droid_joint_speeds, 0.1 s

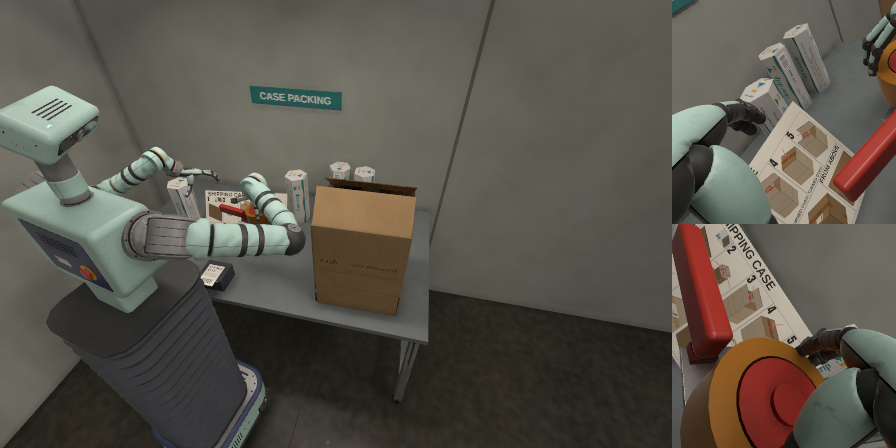R joints 48 50 -50 109 73 -76 50, 471 -122 387, 0 0 -100, 82 57 -1, 81, tips 14 -14 100, 17 99 97, 3 100 98. L joints 34 40 -27 122 74 -93 73, 439 103 448, -3 -32 -95, -95 29 -7, 81, tips 13 31 89, 18 -110 90, 3 -110 91. Torso joints 448. Base. Camera -321 -816 1157, 70 31 -64, 40 -91 0

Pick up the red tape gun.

[0.29, -0.20, -0.04, -0.23, 0.30, -0.04, -0.38, 0.00, 0.000, 0.000, 0.000, 0.000, 0.000, 0.000, 0.000, 0.000, 0.000, 0.21, -0.35, -0.26, -0.14, -0.25, -0.13, 0.25, 0.00, 0.000, 0.000, 0.000, 0.000, 0.000, 0.000, 0.000, 0.000, 0.000, 0.008, 0.000, 0.000, 0.00]
